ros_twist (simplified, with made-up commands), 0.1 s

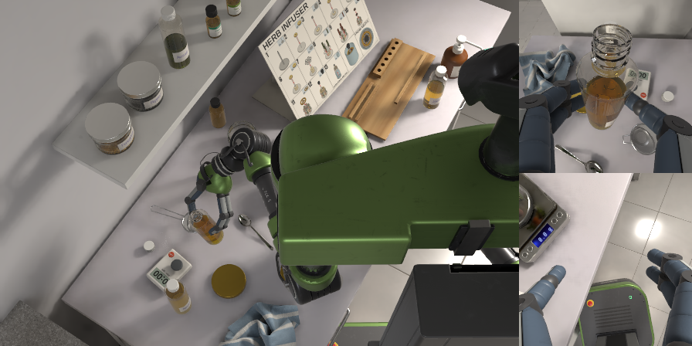R 393 -60 50, 45 0 -89, -9 -99 -4, 100, tips 0 -59 146, 12 58 147, -12 58 147. L 284 473 188, -70 26 -66, 46 88 -14, 41, tips 0 28 144, 12 -30 146, -12 -30 146. Base. Camera -367 270 1588, 49 4 -87, 1 -100 -5

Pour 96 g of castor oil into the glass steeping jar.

right_twist: {linear: {x: 0.000, y: 0.000, z: 0.000}, angular: {x: 0.00, y: 0.00, z: 0.00}}
right_gripper: {position: 0.100}
right_thumb: {thumb_x: 0.000, thumb_y: 0.000, thumb_z: 0.000}
right_index: {index_x: 0.000, index_y: 0.000, index_z: 0.000}
right_middle: {middle_x: 0.000, middle_y: 0.000, middle_z: 0.000}
left_twist: {linear: {x: 0.105, y: -0.193, z: 0.043}, angular: {x: -0.18, y: -0.12, z: -0.21}}
left_gripper: {position: 0.027}
left_thumb: {thumb_x: 0.000, thumb_y: 0.000, thumb_z: 0.000}
left_index: {index_x: 0.000, index_y: 0.000, index_z: 0.000}
left_middle: {middle_x: 0.000, middle_y: 0.000, middle_z: 0.000}
cmd_vel: {linear: {x: 0.000, y: 0.000}, angular: {z: 0.00}}
